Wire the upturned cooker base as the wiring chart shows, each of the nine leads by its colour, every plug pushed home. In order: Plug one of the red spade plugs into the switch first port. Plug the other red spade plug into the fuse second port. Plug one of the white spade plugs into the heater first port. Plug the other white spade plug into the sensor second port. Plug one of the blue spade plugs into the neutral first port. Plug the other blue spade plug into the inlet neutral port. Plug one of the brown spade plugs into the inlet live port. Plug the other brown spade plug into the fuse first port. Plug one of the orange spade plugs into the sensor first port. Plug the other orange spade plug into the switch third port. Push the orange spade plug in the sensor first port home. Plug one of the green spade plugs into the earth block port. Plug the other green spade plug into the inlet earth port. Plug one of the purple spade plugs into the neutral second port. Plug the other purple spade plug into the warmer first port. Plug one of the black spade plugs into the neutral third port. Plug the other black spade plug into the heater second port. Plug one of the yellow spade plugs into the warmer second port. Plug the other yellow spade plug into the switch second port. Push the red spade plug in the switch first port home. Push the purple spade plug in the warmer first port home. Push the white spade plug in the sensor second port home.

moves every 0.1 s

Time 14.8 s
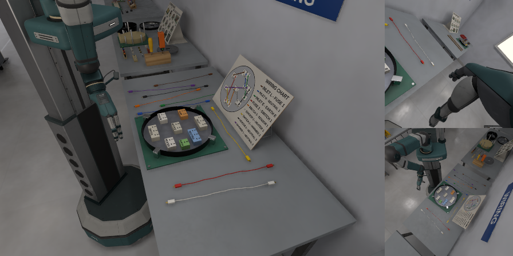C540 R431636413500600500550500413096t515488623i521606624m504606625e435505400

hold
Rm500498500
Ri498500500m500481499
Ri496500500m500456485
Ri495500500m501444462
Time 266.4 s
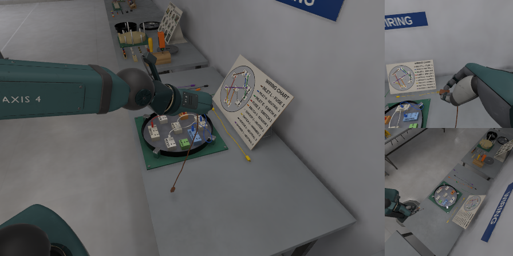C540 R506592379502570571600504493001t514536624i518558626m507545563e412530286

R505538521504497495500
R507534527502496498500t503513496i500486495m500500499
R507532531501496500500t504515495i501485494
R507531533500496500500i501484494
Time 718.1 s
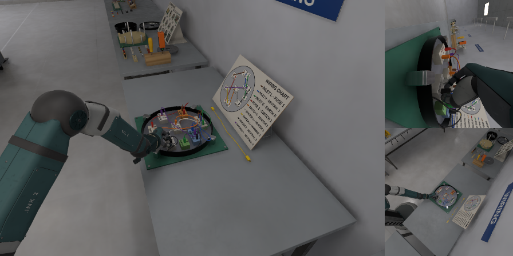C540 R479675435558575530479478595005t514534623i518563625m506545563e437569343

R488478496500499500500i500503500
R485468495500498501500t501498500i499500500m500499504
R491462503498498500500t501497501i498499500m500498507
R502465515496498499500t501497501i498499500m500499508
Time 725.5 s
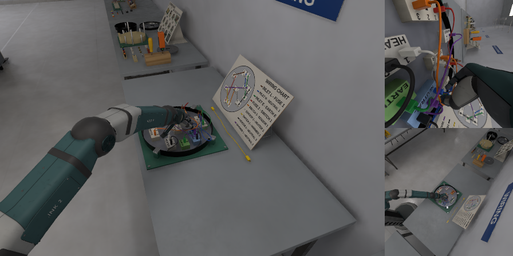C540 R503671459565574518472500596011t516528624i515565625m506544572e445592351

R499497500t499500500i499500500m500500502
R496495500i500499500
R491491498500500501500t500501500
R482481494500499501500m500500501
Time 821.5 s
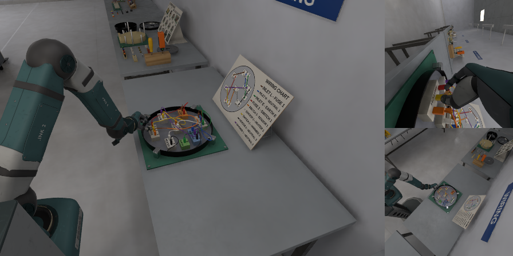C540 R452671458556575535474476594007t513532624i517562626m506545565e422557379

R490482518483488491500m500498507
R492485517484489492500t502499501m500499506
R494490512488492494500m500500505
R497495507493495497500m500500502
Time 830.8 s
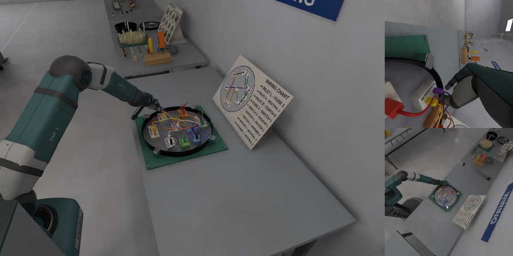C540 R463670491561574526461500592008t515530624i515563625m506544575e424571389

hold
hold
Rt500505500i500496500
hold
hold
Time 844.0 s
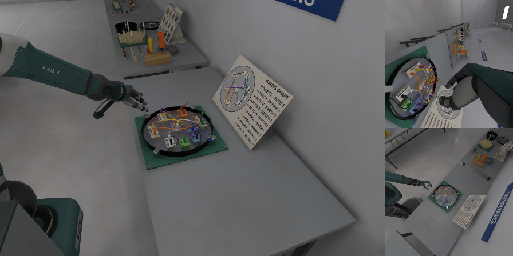C540 R458624430563575519474498596014t515527624i515567626m506544574e405530329

Rt500482500i500517500
Rt500484500
hold
hold
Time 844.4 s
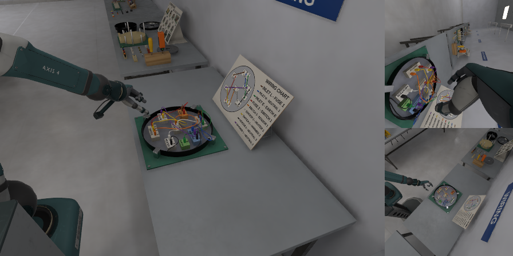C540 R458624430563575519474498596039t515510624i515584626m506544574e405530329

hold
hold
hold
hold
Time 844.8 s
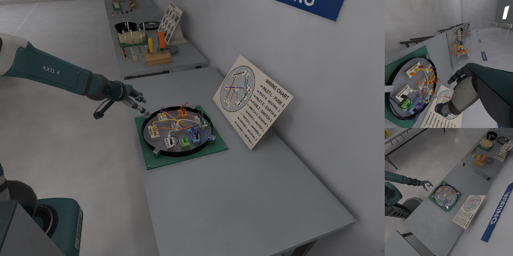C540 R458624430563575519474498596040t515509624i515584625m506544574e405530329

hold
hold
hold
hold
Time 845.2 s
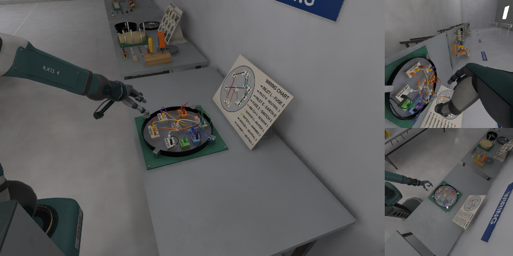C540 R458624430563575519474498596040t515509624i515584625m506544574e405530329

done
